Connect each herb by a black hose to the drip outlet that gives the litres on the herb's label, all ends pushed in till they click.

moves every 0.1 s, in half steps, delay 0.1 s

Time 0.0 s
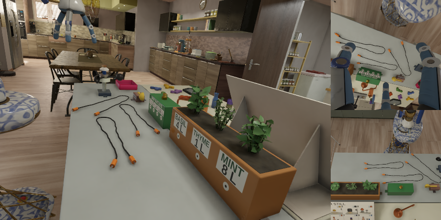C519 R412504446500600501478500598142t500418647i571541647m429541647e333446429

hold
R516500507t500506500i495497500m505497500
R541500521t500512500i490494500m510494500
R545502523i490494500m510494500
R523502511t500509499i491495499m509495499
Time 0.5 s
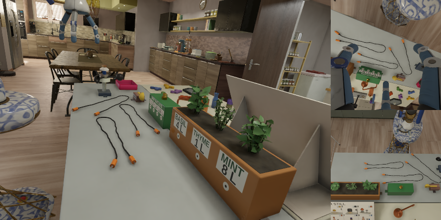C519 R417504449500600500478500597131t500427647i564537647m436537647e337446431

Rt500506500i491495500m509495500
Rt500505500i490495500m510495500
R502500500t500506500i490494500m510494500
Rt500507500i490494500m510494500
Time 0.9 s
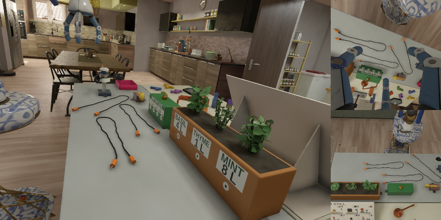C519 R418504450500600500478500598108t500435647i553531647m447531647e340447433

Rt500508500i490494500m510494500
Rt500508500i490494500m510494500
Rt500508500i490494500m510494500 B501499500
Rt500508500i490494500m510494500 B504492500
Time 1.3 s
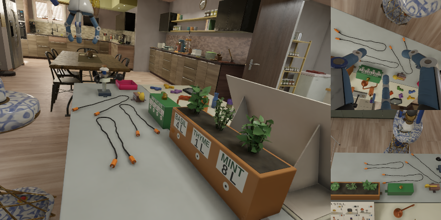C519 R419504450500600500478500598084t500444647i541524647m459524647e340447433

Rt500509500i489494500m511494500 B510479500
Rt500509500i489494500m511494500 B516465500
Rt500512500i489494500m511494500 B521455500
Rt500512500i489494500m511494500 B525448500
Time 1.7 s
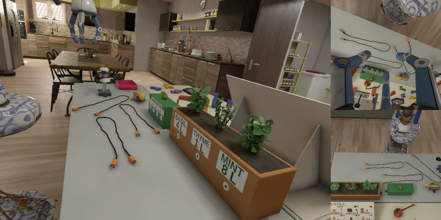C519 R424504443501600500478500598062t500453647i531518647m469518647e345447426

Rt500512500i489493500m511493500 B526445500
Rt500512500i490494500m510494500 B526446500
Rt500512500i495497500m505497500 B523452500
Rt500512500i497498500m503498500 B518462500
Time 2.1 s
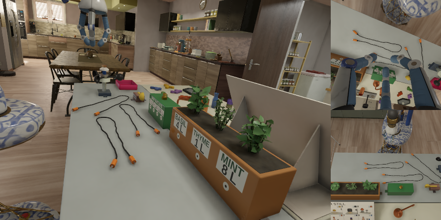C519 R441504421500600501478500598030t500470647i517510647m483510647e360447407

Rt500505500i497498499m503498499 B512474500
Rt500506497i489494495m511494495 B505488500
Rt500504500i499500500m501500500
Rt500505498i495497497m505497497
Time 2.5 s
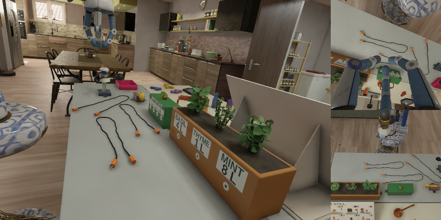C519 R447504413500600501478499598014t500479646i511506645m489506645e368447397

Rt500510496i491495494m509495494
Rt500501500i504502501m496502501
Rt500499502
hold
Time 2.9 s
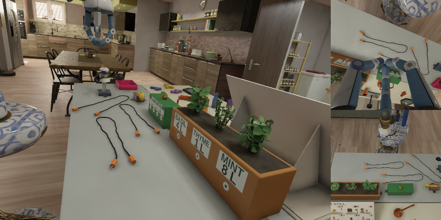C519 R447504414500600500478500598007t500486644i509505643m491505643e368447397

hold
hold
R504504508502504498500
R511512521506508496500
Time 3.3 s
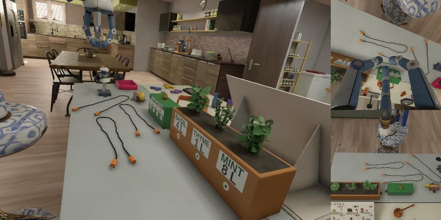C519 R447504414501600500478500598018t500483646i515508646m485508646e368447397

R520524535510516495500
R529534552514524493500
R534540568519532489500
R537546580525540489500
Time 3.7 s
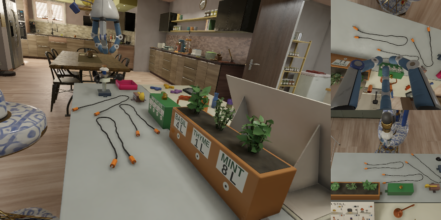C519 R452509423505600508491492599018t500483647i515508646m485508646e370447398

R540554593531550490500
R542558603537560492500
R541562609542570495500
R543562609548578497500
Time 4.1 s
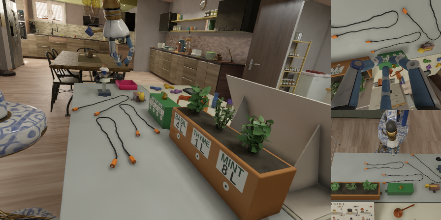C519 R460519440516596523522474594018t500483647i515508646m485508646e374448401

R542564603552588501500
R541564591556596505500
R537568576560604508500
R535570552560610508500
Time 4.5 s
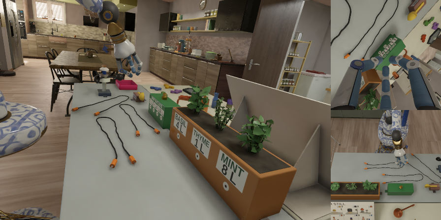C519 R471534464537583541573447542018t500483647i515508646m485508646e379450407

R532570528560614508500
R528568506558612504500
R523566487554606495500
R518560475547594487500e536526538
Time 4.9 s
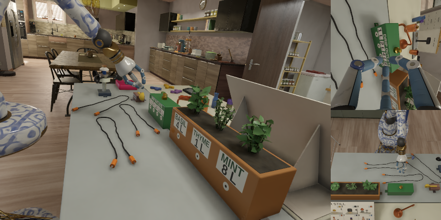C519 R478548469564569533575451456018t500483647i515508646m485508646e383453417

R514554475535580482500e550532533
R511546487521564479500e564540530
R506538498509548483500e573542518
R500530500505538486500e574544503
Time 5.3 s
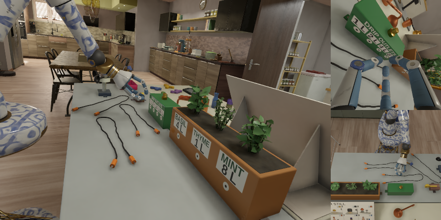C519 R482558465583555507535459416018t500483647i515508646m485508646e393459424

R494524496502534492500e571542490
R489516489502534496500e567540484
R485508485502534500500e561538478
R481504481502532504500e556536473
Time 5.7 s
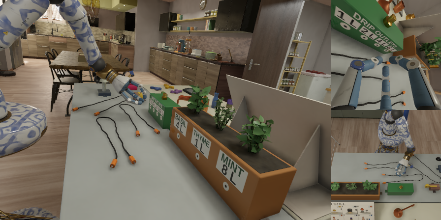C519 R480563463585552487511459409018t500483647i515508646m485508646e407468423

R479500477502530506500e548534471
R481494477500528506500e542530470
R483492477500526506500e536526474
R485490479500522506500e528522476
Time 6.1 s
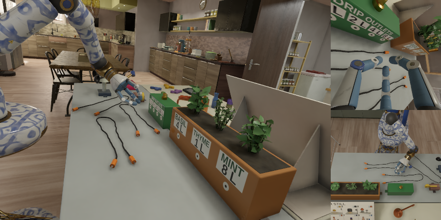C519 R476563459579555472495460408018t500483647i515508646m485508646e417475416

R487490481500518506500e521518479
R489492485500512506500e515514483
R493494492500508504500e511508491
hold
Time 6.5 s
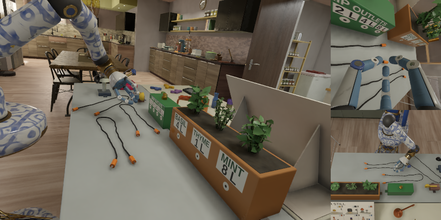C519 R473561454571559462485460410018t500483647i515508646m485508646e422478412

hold
hold
R504502498
R521516491
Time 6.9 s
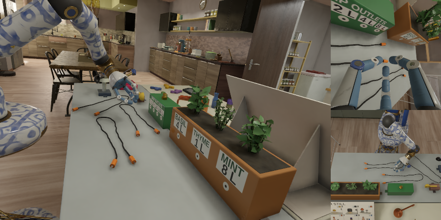C519 R473561454571559461484459410018t500483647i515508646m485508646e423479411

R543532483
R566550474
R576560471
R578562469502498500500
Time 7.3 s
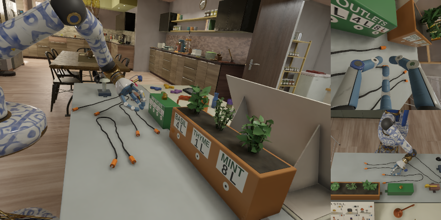C519 R483569450571559460484459410018t500483647i515508646m485508646e426483410

R572558472e531548482
R560552474
R547550477
R531542482
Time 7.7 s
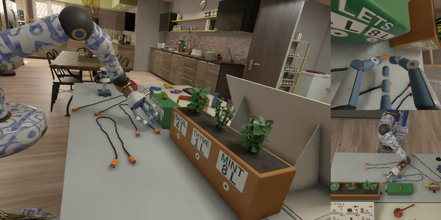C519 R497581444571559461484459410018t500483647i515508646m485508646e433493408

R517538485
R509526489500498498500
R504518494
R502510496
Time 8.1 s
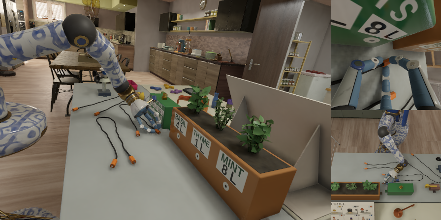C519 R501587442572558462484460410017t500484646i515508646m486509646e435498407

Rt500498501m499499501
R502508496500500502500t500497502
Rt500496502
Rm498498501
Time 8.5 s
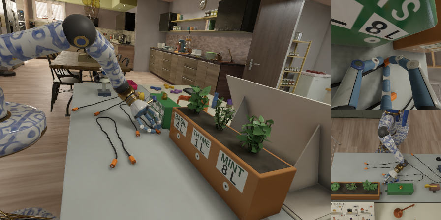C519 R501587442572558462485460410016t500485645i515508646m487510646e435498407

Rm497498501
R500504498t500495503m497497501
R500502498t500494503
R500502498m496497501
Rt500494502
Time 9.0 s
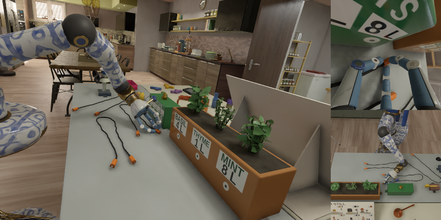C519 R501587442572558462485460410017t500485646i515508646m486509647e435498407

R500504500t500494502
hold
Rt500509500i509505501m509495499
Rt500515497i509505500m512493495
Rt500514497i509505500
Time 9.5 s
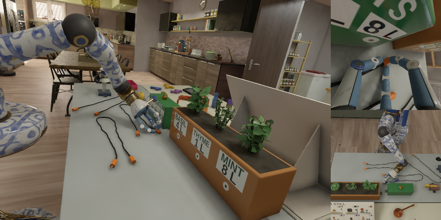C519 R501587442572558462485460410018t500484647i516509646m486508647e435498407

Rt500509497i508505500m509490494
Rt500506497i505503500
Rm507487494
hold
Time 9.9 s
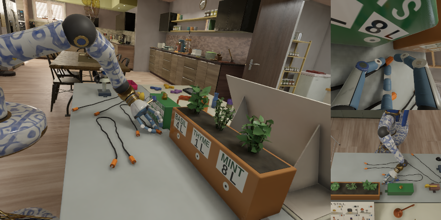C519 R501587442572559462485460410022t500490647i526515647m489512648e435498407

hold
Rm508488494
hold
hold
R500498500t500492499i488493500m496498498
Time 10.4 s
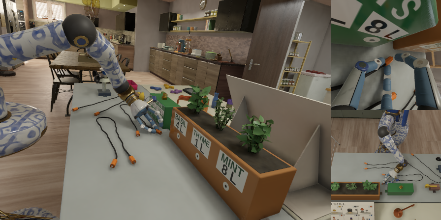C519 R501587442572558462485460410022t500489647i527516646m489511648e435498407

R500496500t500491499m495498498
R500494500t500491499i489494500m494497498
R500492500t500494500
R500492500t500501500i500500499m500499500
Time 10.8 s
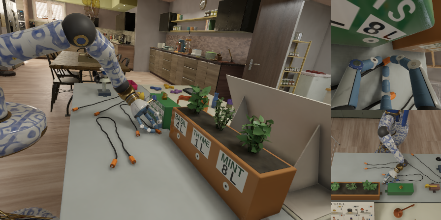C519 R501586441571559462485460410021t500481646i517509647m484508646e435498407

Rm502500500
Rt500501501i499500500m500501501
Rt500499500i499499500m500501500
Rt500501501i499500501m500501501
R500502496t500502499i498499499m502499499
R500504494t500506498i494496497m507496497
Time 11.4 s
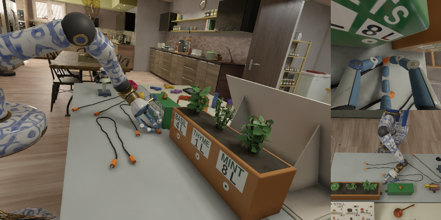C519 R501586442571559462485460410020t500481646i516509646m484509646e435497407

R500508494t500501499i498499499m501499499
R500510498t500499501i501500501m499501501
R500508500
Rm497501503
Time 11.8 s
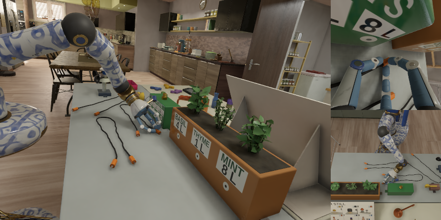C519 R501587441571559462485460410014t500484645i512507645m488508645e435497407

Rt500497502m497500503
Rm497500502
Rm497499501
hold
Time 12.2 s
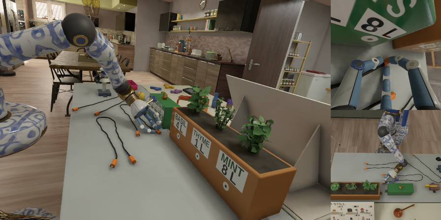C519 R501587441572558462485460410017t500485646i515508646m486510647e435498407

Rt500509500i509505500m507494500
Rt500515497i508505500m512491495
Rt500513497i508505500
Rt500509496i508505500m509489493
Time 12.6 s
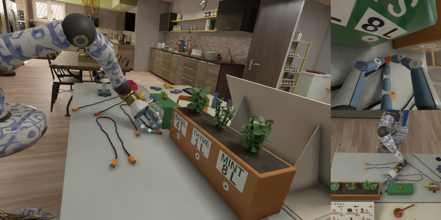C519 R501587441572559462485460410017t500490647i521512646m488511649e435498407

R500502498t500507497m508487493
Rt500506497
hold
hold
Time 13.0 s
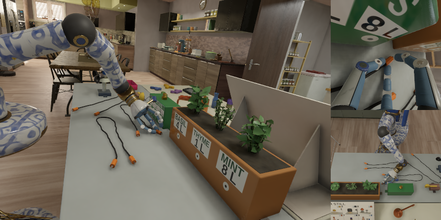C519 R501587441572559462485460410022t500490647i527516646m489512648e435498407

hold
hold
R496488502500496502500
R490472505500488502500
R481452511500470502500e480448463
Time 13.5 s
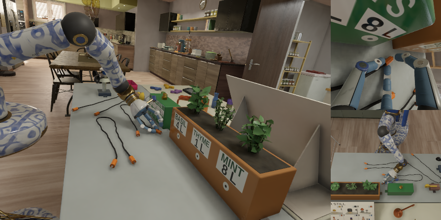C519 R500586441572559463487460409023t500489647i528516646m489511648e435497406

R471442514500454502500
R461442520502446504500
R450452527502442504500
R442468533500442504500
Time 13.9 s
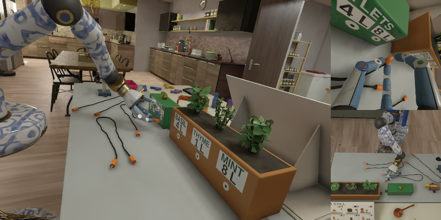C519 R494575445579561488517460410022t500489647i528516646m490510647e429484397

R438482536500442504500e465460454
R441494543500442504500e477476455
R449504547502442504500
R479516547502444504500
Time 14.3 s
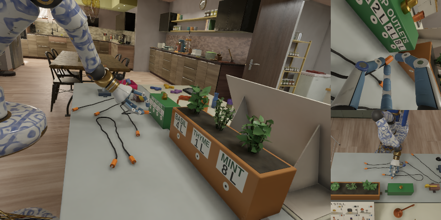C519 R481572454575563520553460425022t500489647i528516646m490510647e421474388

R510524541502450504500
R526522528502466504500
R525516516500482502500
R518508507
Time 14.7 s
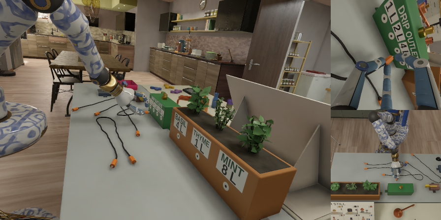C519 R482577462564565541574462444022t500489647i528516646m490510647e423478382

hold
hold
R500500500
hold
hold
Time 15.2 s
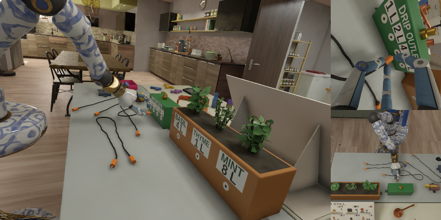C519 R484577462564565541574462445022t500489647i528516646m490510647e424479382

hold
R510500505500498502500
R519498509500496504500
R523498509498496504500
R523500509498496504500
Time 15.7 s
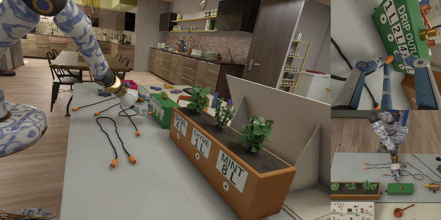C519 R486577463562566542576463446022t500489647i528516646m490510647e425479383

R520502505
R514504503
R512504501
R512502501
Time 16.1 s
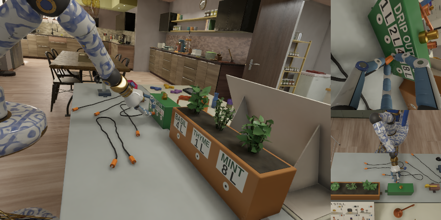C519 R490578465561567543577463448022t500489647i528516646m490510647e425480386

R510500503
R510496503
R510496503
hold
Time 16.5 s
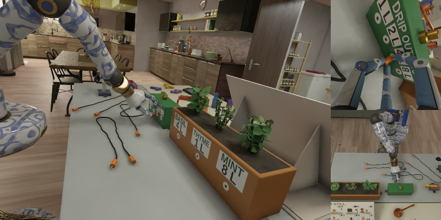C519 R491578465560567543577464448022t500488648i528516646m490509647e425480386

hold
R506500502
hold
R512500503
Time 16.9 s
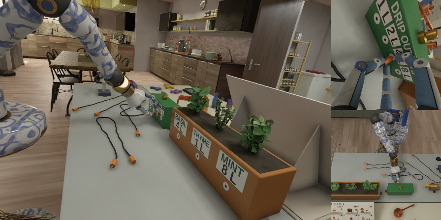C519 R491578465560567543577464448022t500488648i528516646m490508647e425480386

R516500503
R520502503
R522502501
R524502501
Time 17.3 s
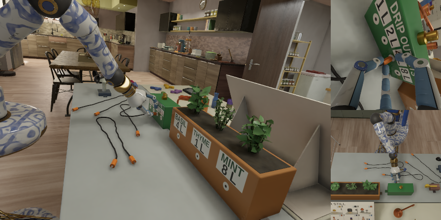C519 R492578466560568543578464448023t500485649i527516646m489505646e426480387

R524500501
Ri502502502
Ri504504503
Ri507506503
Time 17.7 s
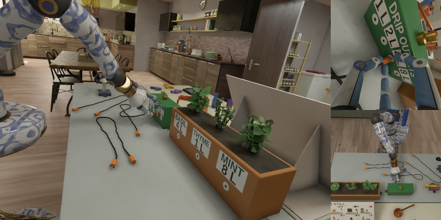C519 R493578466559568543578464449022t500483649i525514646m489503646e426480388

Ri509508503
Ri512509503
R512502499e502504498
R502502496e500502494
R496500496e500500494
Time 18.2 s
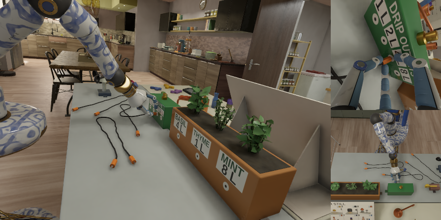C519 R493578466560567543578464449022t500483649i526514647m489504646e426480387

R494498498e498498496
R496500500i498500498e500500498
Rt500508496i496498497m506490495
Ri495498497
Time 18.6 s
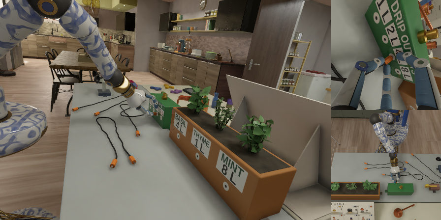C519 R492578465561567543577463448024t500488648i530518648m491508646e426480386

hold
Ri500500501
Rt500508497m506489495
R498498500
R496498500
hold
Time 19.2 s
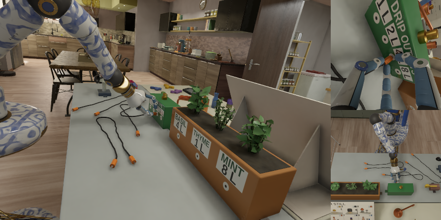C519 R492578465561567543577463448022t500487648i527516647m491508646e426480386

hold
R498500500
hold
R502498500
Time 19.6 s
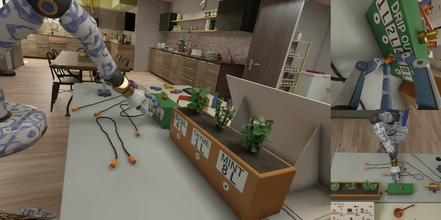C519 R491578465561567543577463448022t500488648i527516647m490508646e426480386

R508498498
R514498497
R518498497
R518498499
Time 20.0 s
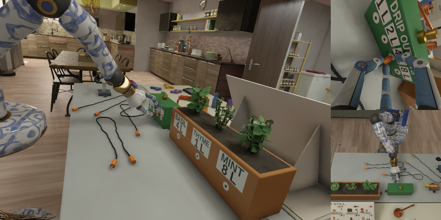C519 R492578465560567543577464448022t500486649i527516647m490506646e426480386

R520500499t500511496m506493496
R522500501t500512495
R524500501t500512495i501500500m507493495
R524502501
